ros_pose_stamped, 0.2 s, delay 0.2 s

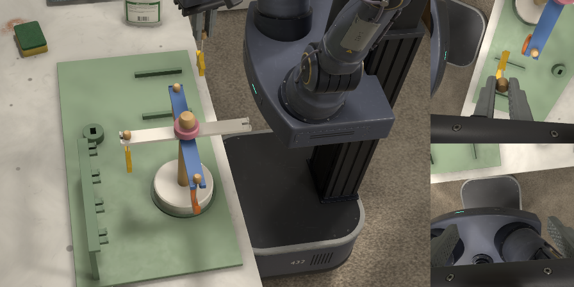R 263 -105 331, 0 0 -100, 0 -100 0, 110. L 348 185 341, 0 0 -100, 96 28 0, 15. Camera 556 1132 1216, -16 -60 -78, -98 18 7
right_pose: {position: {x: 0.2628, y: -0.1054, z: 0.3313}, orientation: {x: -1.000, y: 0.000, z: 0.001, w: 0.000}}
right_gripper: {position: 0.1100}
left_pose: {position: {x: 0.3478, y: 0.1846, z: 0.3410}, orientation: {x: 0.598, y: 0.801, z: 0.000, w: 0.002}}
left_gripper: {position: 0.0146}

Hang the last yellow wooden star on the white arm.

right_pose: {position: {x: 0.2635, y: -0.1046, z: 0.3313}, orientation: {x: -1.000, y: 0.000, z: 0.000, w: 0.000}}
left_pose: {position: {x: 0.2870, y: 0.2252, z: 0.3090}, orientation: {x: 0.599, y: 0.801, z: 0.000, w: 0.002}}
left_gripper: {position: 0.0005}
